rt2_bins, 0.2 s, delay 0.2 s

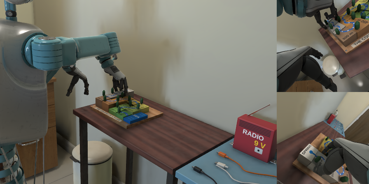R 589 -105 71, 16 -3 -99, -12 -99 1, 35, tips 15 12 125, 15 81 126, 7 44 63. L 435 44 58, -17 0 -99, -99 0 17, 96, tips 15 12 123, 21 -106 124, 4 -106 125. Base. Camera -431 -1052 559, 73 60 -33, 64 -76 5

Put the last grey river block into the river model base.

0 128 128 134 128 128 128 152 128 128 128 128 128 128 128 128 131 128 128 128 128 128 128 0 128 128 128 128 128 128 128 128 128 128 128 128
